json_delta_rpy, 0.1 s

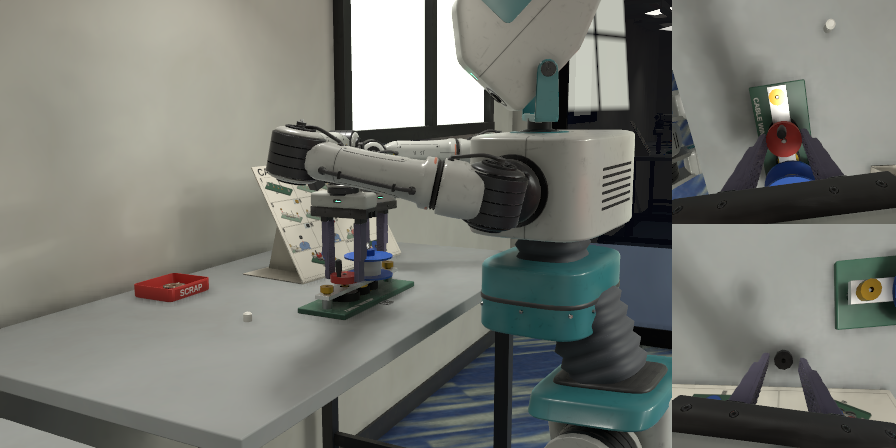R 565 -219 34, 0 0 -100, 14 99 0, 50. L 439 81 66, 0 0 -100, 100 8 0, 57. Base. Camera -409 1271 394, 58 -80 -15, -81 -59 -2

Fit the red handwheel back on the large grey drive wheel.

{"left": {"position": {"x": 0.1, "y": -0.1, "z": -2.2}, "grip": 0.36}}
